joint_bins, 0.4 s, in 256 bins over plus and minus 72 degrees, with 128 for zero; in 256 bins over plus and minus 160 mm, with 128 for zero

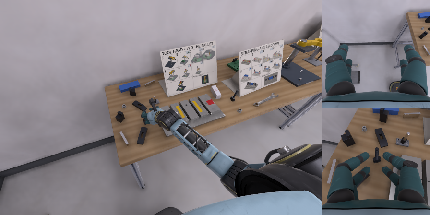R joints 5 15 -19 97 6 -47 103, 578 -167 909, 75 15 -64, 19 -98 0, 27, tips 19 -22 131, 19 21 131, -19 21 131, -19 -22 131. L joints -25 41 47 131 63 -74 86, 437 437 1137, 76 -7 -64, -9 -100 0, 112, tips 19 66 131, 19 -66 131, -19 -66 131, -19 66 131. Torso joints 818. Base. Head -24 49. Camera 123 -31 1515, 59 -27 -76, -41 -91 0

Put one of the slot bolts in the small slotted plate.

133 126 127 119 129 131 127 64 128 128 128 128 128 128 128 128 128 128 128 128 128 128 128 128 128 128 128 255 128 128 128 128 128 128 128 128 128 128 128 128 128 128 128 128 128 128
